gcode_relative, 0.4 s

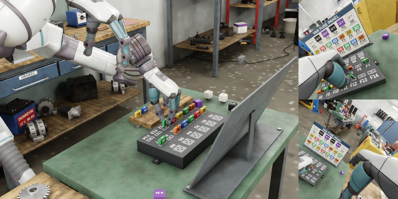R 652 70 365, 0 0 -100, 100 0 0, 119, tips 21 -14 152, 30 130 154, 6 130 155. L 681 289 84, 3 -1 -100, -100 -9 -3, 0, tips 21 -47 153, 25 -70 155, 9 -56 78. Base. Camera 1252 -545 620, -55 72 -42, 81 59 -5

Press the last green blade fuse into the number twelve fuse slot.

T2 G91 G1 X-0.7 Y-0.7 Z-6.4
